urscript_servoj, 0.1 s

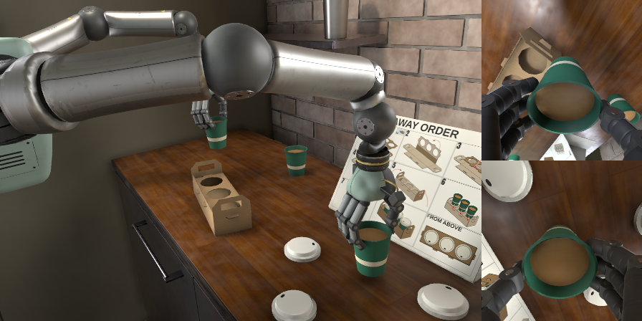R joints 101 45 -123 58 -72 19 -58, 622 -480 1014, 1 -1 -100, -95 31 -1, 69, tips 0 -46 145, 23 35 147, 0 40 147, -23 33 146. L joints 110 27 -111 77 -72 23 -20, 644 152 1132, 7 -17 -98, 95 30 1, 69, tips 0 47 145, 23 -34 146, 0 -39 147, -23 -33 147. Torso joints 841. Base. Camera 47 -909 1452, 51 78 -36, 82 -57 -8
servoj([1.7693, 0.7824, -2.1416, 1.0183, -1.2621, 0.3332, -1.0100]) # right
rq_move(116) # right
set_thumb([0.000, -0.046, 0.145]) # right
set_index([0.023, 0.035, 0.147]) # right
set_middle([0.000, 0.040, 0.147]) # right
set_ring([-0.023, 0.033, 0.146]) # right
servoj([1.9265, 0.4730, -1.9375, 1.3526, -1.2517, 0.4081, -0.3502]) # left
rq_move(116) # left
set_thumb([0.000, 0.047, 0.145]) # left
set_index([0.023, -0.034, 0.146]) # left
set_middle([0.000, -0.039, 0.147]) # left
set_ring([-0.023, -0.033, 0.147]) # left
set_torso([0.841])
set_base([0.000, 0.000, 0.0000])

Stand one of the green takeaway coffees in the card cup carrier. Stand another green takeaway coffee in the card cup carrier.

servoj([1.7710, 0.7842, -2.1410, 1.0217, -1.2627, 0.3315, -1.0089]) # right
rq_move(145) # right
set_thumb([0.000, -0.038, 0.144]) # right
set_index([0.023, 0.031, 0.146]) # right
set_middle([0.000, 0.031, 0.146]) # right
set_ring([-0.023, 0.030, 0.146]) # right
servoj([1.9372, 0.4915, -1.9183, 1.4700, -1.2464, 0.4112, -0.4199]) # left
rq_move(146) # left
set_thumb([0.000, 0.038, 0.144]) # left
set_index([0.023, -0.030, 0.146]) # left
set_middle([0.000, -0.030, 0.146]) # left
set_ring([-0.023, -0.031, 0.145]) # left
